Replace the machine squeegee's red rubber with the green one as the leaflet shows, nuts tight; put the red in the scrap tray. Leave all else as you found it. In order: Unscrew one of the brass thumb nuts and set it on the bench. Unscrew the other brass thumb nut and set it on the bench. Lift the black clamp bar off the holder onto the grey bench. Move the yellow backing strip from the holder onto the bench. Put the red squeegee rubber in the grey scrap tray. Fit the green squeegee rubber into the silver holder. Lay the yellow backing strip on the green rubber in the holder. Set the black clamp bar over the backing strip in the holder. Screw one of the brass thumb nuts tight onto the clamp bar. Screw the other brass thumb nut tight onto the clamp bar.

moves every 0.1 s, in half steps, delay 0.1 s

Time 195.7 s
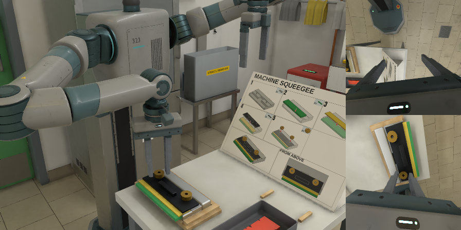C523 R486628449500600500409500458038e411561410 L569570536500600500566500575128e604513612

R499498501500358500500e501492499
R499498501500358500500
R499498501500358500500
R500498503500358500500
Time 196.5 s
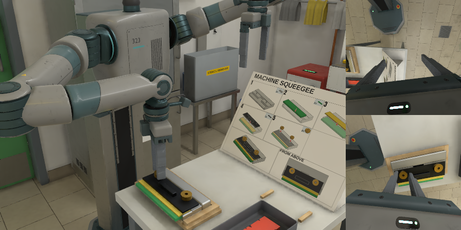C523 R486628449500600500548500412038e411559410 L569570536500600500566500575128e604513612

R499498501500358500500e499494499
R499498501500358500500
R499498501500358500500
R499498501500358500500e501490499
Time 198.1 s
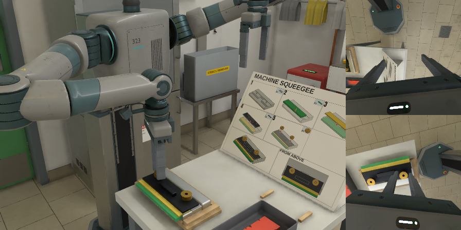C523 R486628449500600500469500595028e411555409 L569570536500600500566500575128e604513612

R499498501500546500500
R499498501500592500500
R499498501500624500500
R500498500500640500500e507504502
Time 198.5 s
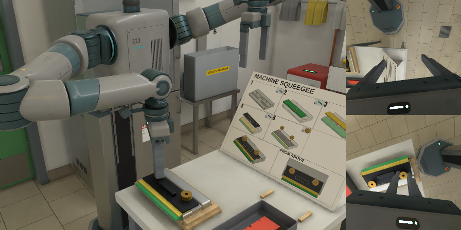C523 R486628449500600500498500600027e411556410 L569570536500600500566500575128e604513612

R500498500500642500500
R500498500499644501500
R500498500500644500500
R500498500500644500500e503506500
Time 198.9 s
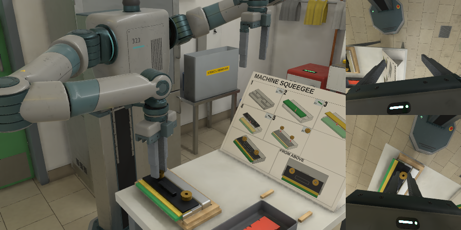C523 R486628449500600500578500563027e411557410 L569570536500600500566500575128e604513612

R500498500500644500500
R500498500500644500500
R500498500500644500500e503506500
R500498500500644500500
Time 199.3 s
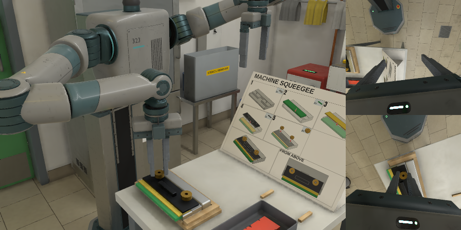C523 R486628449500600500600500496027e411558410 L569570536500600500566500575128e604513612

R497498500500644500500
R497498500500644500500e504506502
R497498500500644500500
R497498500500644500500e503500500
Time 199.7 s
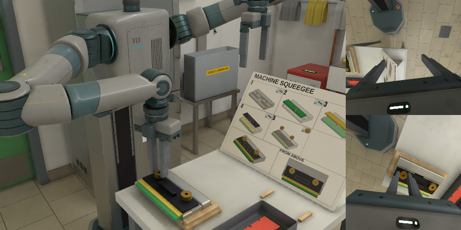C523 R486628449500600500565500424027e411559410 L569570536500600500566500575128e604513612

R497498500500644500500
R499498501500644500500
R499498501500644500500
R499498501500644500500e503508500
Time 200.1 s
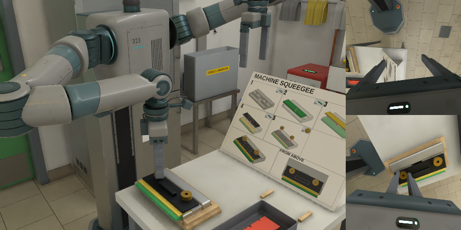C523 R486628449500600500489500401027e411560410 L569570536500600500566500575128e604513612

R499498501500644500500
R499500501500644500500e499504499
R499500501500644500500
R499500501500644500500
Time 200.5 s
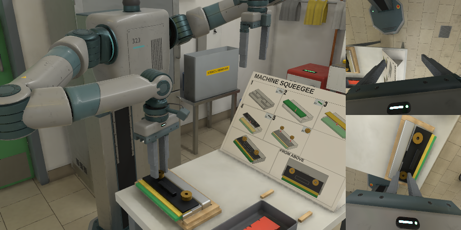C523 R486628449500600500414500449027e411561410 L569570536500600500566500575128e604513612

R499500501501644499500e499506501
R499500501501644499500
R499500501501644499500
R499500501500638500500
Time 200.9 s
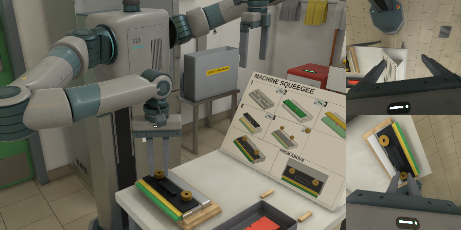C523 R486628449500600500402500518027e411562410 L569570536500600500566500575128e604513612

R499500501500600500500e503502500
hold
R500498503500520500500
hold
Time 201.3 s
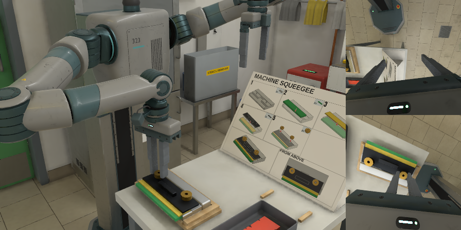C523 R486628449500600500424500565027e411562410 L569570536500600500566500575128e604513612

hold
hold
R500498503500492500511
R500498503500478500500
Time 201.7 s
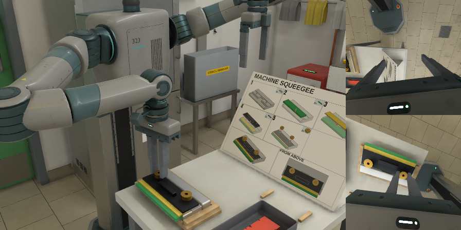C523 R486628449500600500425500566027e411562410 L569570535500600500566500575128e604513612

R500496503500440500500
R499496501500404500500
R499498501500374500500
R499498501500362500500e501494499
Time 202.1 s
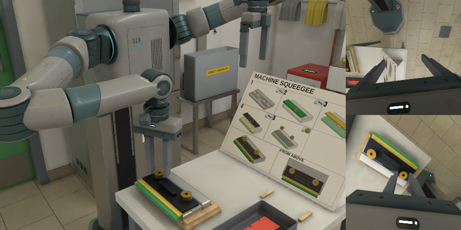C523 R486628449500600500404500527038e411562410 L569570536500600500566500575128e604513612

R499498501500358500500
R499498501500358500500
R499498501500358500500e497490497
R499498501501358499500
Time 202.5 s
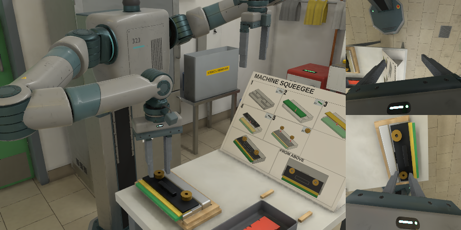C523 R486628449500600500414500448038e411561410 L569570536500600500566500575128e604513612

R499498501501358499500
R499498501500358500500
R499498501499358499500e503494500
R500498503499358499500
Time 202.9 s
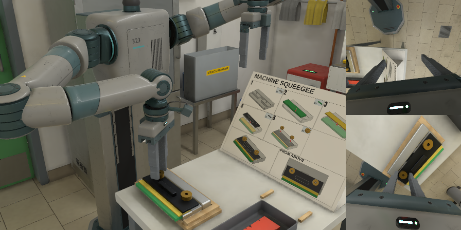C523 R486628449500600500478500402038e411560410 L569570536500600500566500575128e604513612

R500498503500358500500
R500498503500358500500
R499498501500358500500e501490499
R499500501500358500500
